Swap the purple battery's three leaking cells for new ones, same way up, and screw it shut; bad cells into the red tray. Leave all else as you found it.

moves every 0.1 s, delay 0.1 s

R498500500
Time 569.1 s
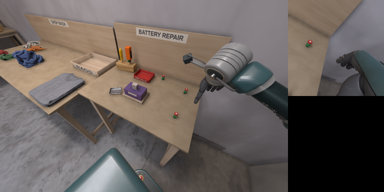C548 R567581325500600500569500573096t515488623i521606624m504606625r487607622l472604602e603555248 E544547

R498498500
R499493500e500494500
R499485500e500486500
R498479500e500479500
R498475499e500475500
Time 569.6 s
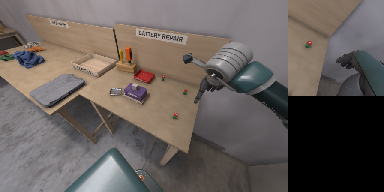C548 R567581325500600500569500573096t515488623i521606624m504606625r487607622l472604602e603555248 E544547

R498470500e500472500
R499471500e500474500
R498475500e500477500
R498478500e500480500
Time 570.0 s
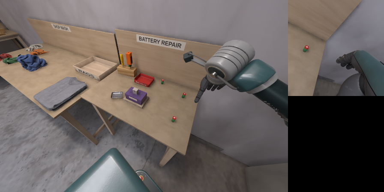C548 R567579325500600501569500573096t515488623i521606624m504606625r487607622l472604602e603554248 E544547

R499482500e500482500
R499480500e500481500
R498480500e500480500
R498479500e500480500
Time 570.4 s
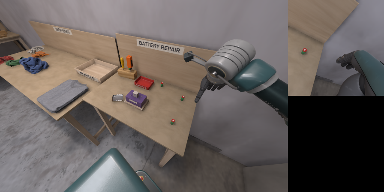C548 R567579325500600500569500573096t515488623i521606624m504606625r487607622l472604602e603554248 E544547

R498480500e500481500
R498481500e500482500
R498483499e500483500
R498486499e501484499
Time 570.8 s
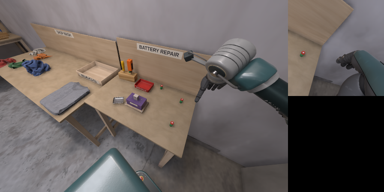C548 R566579325500600500569500573096t515488623i521606624m504606625r487607622l472604602e603553248 E544547

R499491500
hold
hold
R498499500
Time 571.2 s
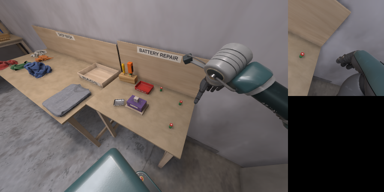C548 R567581325500600500569500573096t515488623i521606624m504606625r487607622l472604602e603555248 E544547

hold
hold
B501502503
B503508512
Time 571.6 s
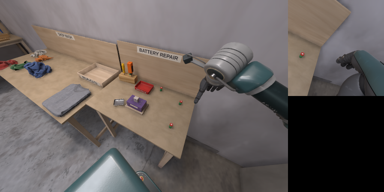C548 R566581325500600500569500573096t515488623i521606624m504606625r487607622l472604602e603555248 E544547

B505516524
B508525537
B510532548
B512539558
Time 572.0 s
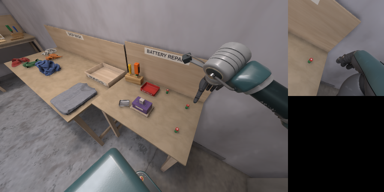C547 R566581326500600501569500573096t515488623i521606624m504606625r487607622l472604602e603555246 E544547

B513544566
B515549572
B515552577
B515554580
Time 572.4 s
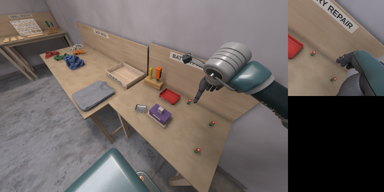C548 R566581326500600500569500573096t515488623i521606624m504606625r487607622l472604602e602555248 E544547

B515555581
B515554580
B515552578
B514549574
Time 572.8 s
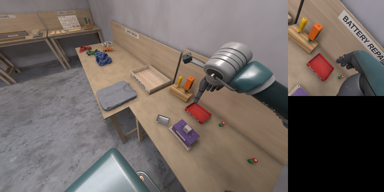C548 R566580325500600500569500573096t515488623i521606624m504606625r487607622l472604602e603555247 E544547

B513545567
B511539558
B510532549
B508525538
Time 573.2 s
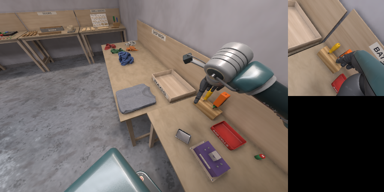C548 R566580325500600500569500573096t515488623i521606624m504606625r487607622l472604602e604555243 E544547

B506517527
B503509514
hold
hold
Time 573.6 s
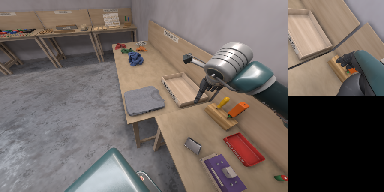C548 R566580325500600500569500573096t515488623i521606624m504606625r487607622l472604602e603555247 E544547

hold
hold
hold
hold
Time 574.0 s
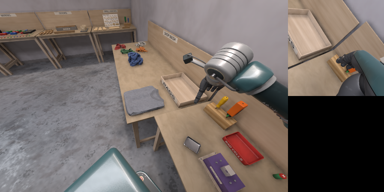C548 R566580325500600501569500573096t515488623i521606624m504606625r487607622l472604602e603555248 E544547

hold
hold
hold
E493501
E474503
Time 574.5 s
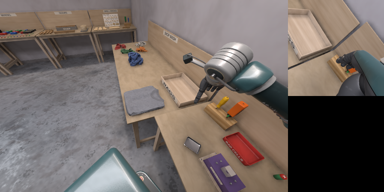C548 R566580325500600500569500573096t515488623i521606624m504606625r487607622l472604602e603555248 E544547

E445506
E412510
E381514
E358517
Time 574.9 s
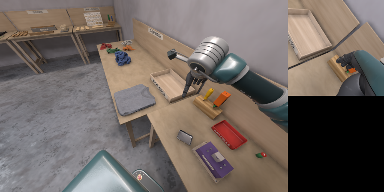C549 R548580336500600500555500584096t515488623i521606624m504606625r487607622l472604602e598554265 E533548

E344519
E340519
E347518
E365516
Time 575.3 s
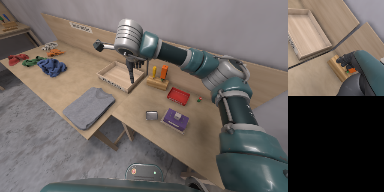C553 R478578344499600500496500600096t515488623i521606624m504606625r487607622l472604602e558553316 E498552

E391512
E425509
hold
hold
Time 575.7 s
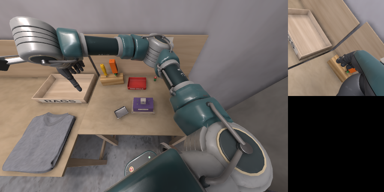C557 R422577317500600500446500584096t515488623i521606624m504606625r487607622l472604602e506551334 E468556

hold
hold
hold
hold
hold
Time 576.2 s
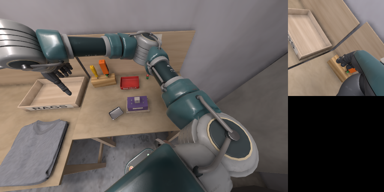C557 R419577314500600500443500582096t515488623i521606624m504606625r487607622l472604602e502551334 E465556

R500501505500501500500t500505501i500495501m500495500r500495500l500497502e506493502
R501503513500502500500t500510501i500490501m500489500r500489500l500492504e512489504
R502506528500503500500t500511501i500488501m500488500r500488500l500491504
R503509540500504500500t500506500i500494500m500489500r500490500l501492504
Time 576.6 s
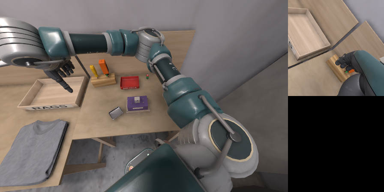C557 R419578320500600500445500583084t515497624i521595626m504596625r488597622l472597606e506548335 E465556

R504513553500506500500t500505500i500496500m500495500r500495500
R505516560500507500500t500505500m500499500r500497500
R505519563500507500500t500517501i500492501m500497500
R505521564501507501500t500503500i500499500m500499500
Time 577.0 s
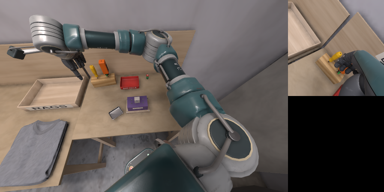C557 R421584341500600499452501587074t515503624i521592626m504592625r488591622l473593608e512551337 E465556

R505522564501507501500t500498500
R505522564501507500500i500502499
R505520563501507500500
R505518562501507501500
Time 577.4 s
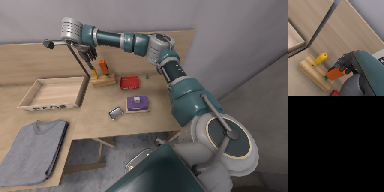C557 R424594372501600499462501592071t515504625i521590625m504590625r488591622l473593608e515555337 E465556

R505514556501507501500
R504511548501506500500
R501507533501504500500
R500504519
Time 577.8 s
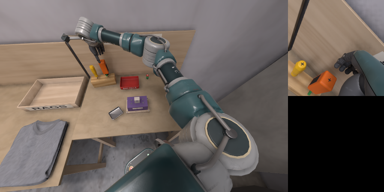C557 R426600392501600499469501595071t515504625i521590625m504590625r488591622l473593608e510556336 E465556

R500501507
hold
hold
hold
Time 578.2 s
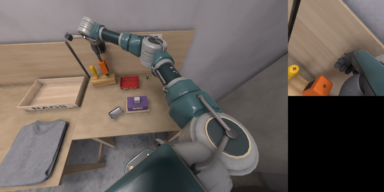C557 R426600395500600500469500595071t515504625i521590625m504590625r488591622l473593608e509556336 E465556

hold
R499499498
R498504496500503500500t500503500i500494500m500495500r500495500l500492501
R495513494501506500500
R494522493501507500500t500503500i500494500m500495500r500495500l500493501
R494526493501507500500t500503500i500494500m500495500r500495500l500495500
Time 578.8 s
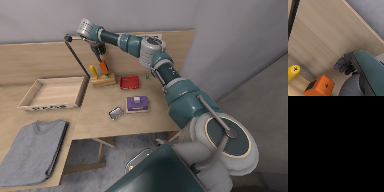C557 R425602394500600500473500596065t515506625i521585625m504587625r488587622l473586609e508557335 E465556

R497528495501505499500t500503500i500495500m500495500r500495500l500495500
R498529496501503499500t500503500i500495500m500495500r500495500l500496500
R500527498501501500500t500503500i500495500m500495500r500495500l500495500
R500525498t500504500i500495500m500495500r500495500l500495500
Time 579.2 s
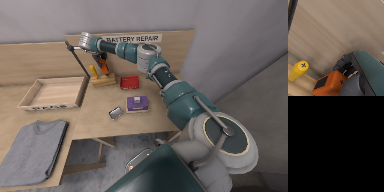C557 R423614393501600502480499598056t515509625i521579625m504581625r488581622l473580609e505562334 E465556

R501517499t500504500i500495500m500495500r500495500l500495500
R500508498t500504500i500495500m500495500r500495500l500495500
Rt500505500i500495500m500495500r500495500l500495500
R500499498t500505500i500501500m500495500r500495500l500495500
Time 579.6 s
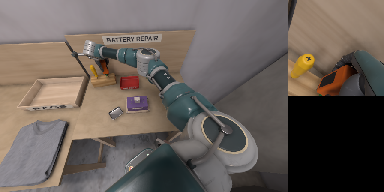C557 R423622393501600502480498598044t515514625i521573625m504574625r488574622l473573609e505566333 E465556

Rt500505500m500495500r500495500l500495500
Rt500506500m500500499r500500499l500495500
Rt501516497i500491499m500496499r500497499l500499500
Rt502532491i500482496m500491497r500496499l500501500
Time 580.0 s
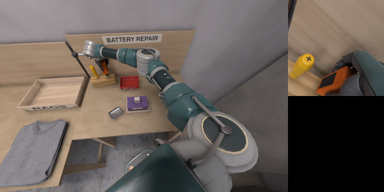C557 R423622393501600502480498598040t515518625i521574625m504573625r487572622l472567609e505566333 E465556

R500497498t503542483i499476493m500485495r500494499
R500493499r501494499
R500487499499500500500t503541483i499475492m501484495r501493498l500498500
R500482499
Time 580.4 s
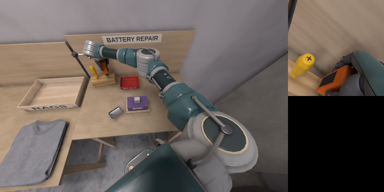C557 R424621393501600502480498598035t517522624i520572625m503572625r487572622l472568609e505565333 E465556

R500479499t502541483m501484495
R501477499499500501500
R501476499
R501477499
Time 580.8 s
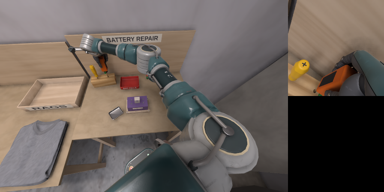C557 R423614393500600500480500598035t517521624i521572625m504572626r487571621l472566609e505562334 E465556

R502473497500501499500e498493499
R505467494500503499500t500541483r501494499e502490500
R514471487500508500500
R526482478500514500500
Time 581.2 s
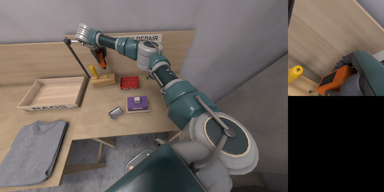C557 R425602392500600500484500599035t517521624i521572625m504572626r488571621l472566609e508557335 E465556

R538493469500521499500
R548498462500527499500
R553499457499531499500
R555499456499532499500e532493504
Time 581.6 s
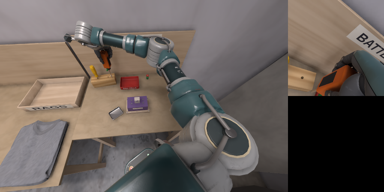C557 R439599382500600500510500600035t517521624i521572625m504572626r488571622l472566609e518557338 E465556

R555499456499532499500t499541483e529478504
R555499456500532499500
R556500455499532499500
R555500456499532499500e526460497
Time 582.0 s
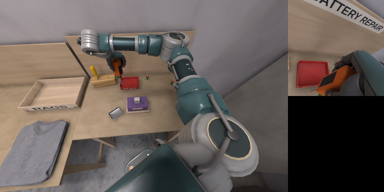C557 R461600364499600501552500585035t516521624i521572625m504572626r488571622l472566609e531553339 E465556

R555499457499532498500e527455495
R554498457499532499500e527463492
R548500461499528499500e525470491
R538503469499523499500e520477492
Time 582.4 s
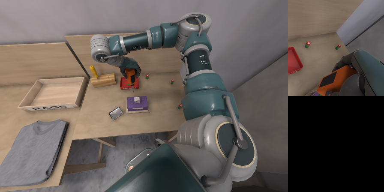C557 R486599345499600501587500550036t515521624i521571625m504572626r488571622l472566609e545535337 E465556

R525506479498516499500e511484494
R513510488498509499500e505492497
R505509494e501498499
hold
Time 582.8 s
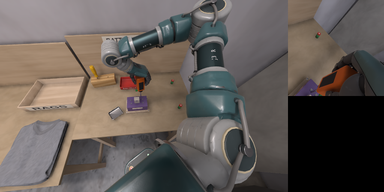C557 R495602338500600500595500532036t515521624i521571625m504572626r488571622l472566609e548531335 E465556

hold
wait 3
R499498498
R499498497
hold
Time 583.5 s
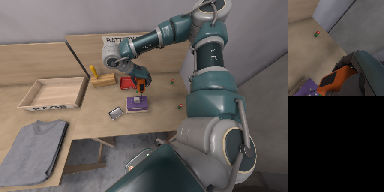C557 R496603338500600499595500532036t515521624i521571625m504572626r488571622l472566609e548531335 E465556

hold
hold
R502499501e502498499
R503500503e503495498
R504500505499500500500e504493497
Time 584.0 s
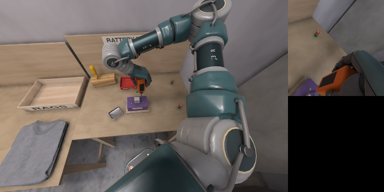C557 R496603338500600499595500532036t515521624i521571625m504572626r488571622l472566609e548530335 E465556

R504500504e504496498
Re504498499
R501499499
hold
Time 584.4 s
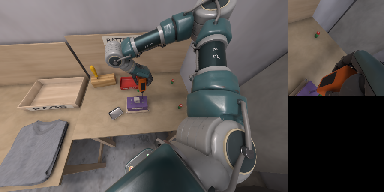C557 R497604340500600498595500532036t515521624i521571625m504572626r488571622l472566609e549529334 E465556

hold
R500498498
R501498497
R501499497
R500500498
R500502499
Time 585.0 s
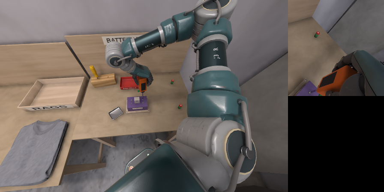C557 R498604340500600498595500533036t515521624i521571625m504572626r488571622l472566609e549529334 E465556

R500504499
R500506498
R499506498
R499505498
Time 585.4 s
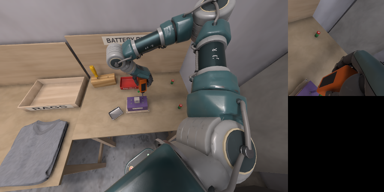C557 R498605340500600499595500533035t515521624i521571625m504572626r488571622l472566609e549530335 E465556

R500505498
hold
hold
hold
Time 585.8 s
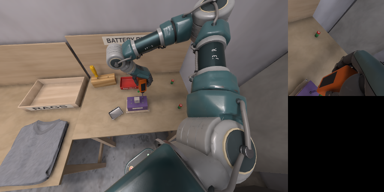C557 R498606341500600499595500533035t515521624i521571625m504571625r488571621l472566609e549530335 E465556

hold
hold
R500504498
hold
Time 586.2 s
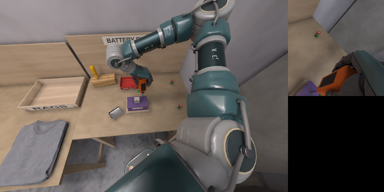C557 R498605341500600499595500533035t515521624i521571625m504571625r488571621l472566609e549530335 E465556

hold
hold
hold
R500504497t499542483i500476493
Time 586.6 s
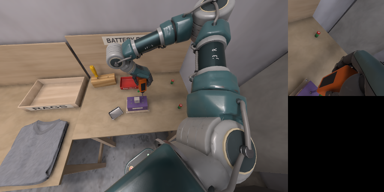C557 R498605341500600499595500532035t515521624i521571625m504571625r488571621l472566609e549530335 E465556

hold
hold
hold
hold
